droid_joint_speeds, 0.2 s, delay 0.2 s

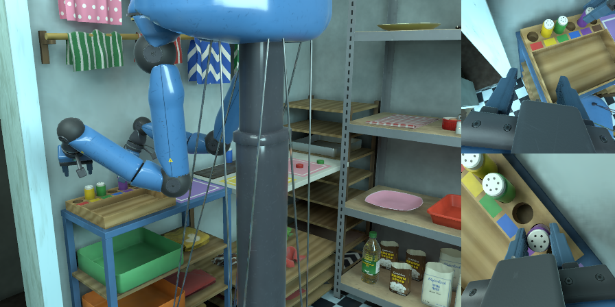R joints -22 18 86 15 -85 -36, 560 41 812, 21 36 -91, 86 -51 0, 35. L joints 45 -11 137 45 -105 -55, 388 309 936, 61 -36 -71, -50 -86 0, 60. Torso joints 638. Base. Camera -889 970 1323, 66 -71 -24, -74 -68 -1

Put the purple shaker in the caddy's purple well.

[0.00, 0.00, -0.05, 0.00, 0.05, -0.01, 1.00, 0.00, 0.00, 0.00, 0.00, 0.00, 0.00, 0.36, 0.000, 0.000, 0.000, 0.00]
